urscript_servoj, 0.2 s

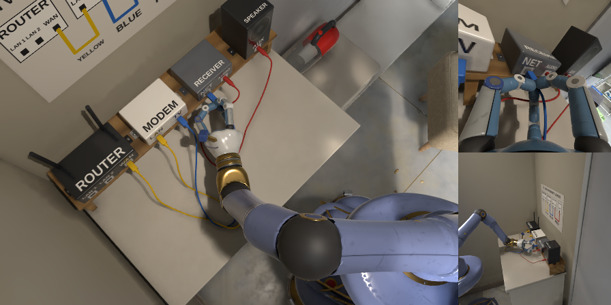R joints -35 63 -23 104 77 -64 80, 644 -65 106, 67 -74 -5, -74 -67 1, 2, tips 0 -6 130, 9 4 133, -10 4 133. Torso joints 478. Camera 408 256 996, 15 -24 -96, -86 -51 -1
servoj([-0.6165, 1.0985, -0.4080, 1.8204, 1.3493, -1.1090, 1.3998])
rq_move(252)
set_thumb([0.000, -0.006, 0.130])
set_index([0.009, 0.004, 0.133])
set_middle([-0.010, 0.004, 0.133])
set_torso([0.478])

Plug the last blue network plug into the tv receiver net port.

servoj([-0.6140, 1.0990, -0.4091, 1.8152, 1.3472, -1.1063, 1.3977])
rq_move(255)
set_thumb([0.000, -0.003, 0.128])
set_index([-0.003, -0.002, 0.124])
set_middle([0.003, -0.002, 0.124])
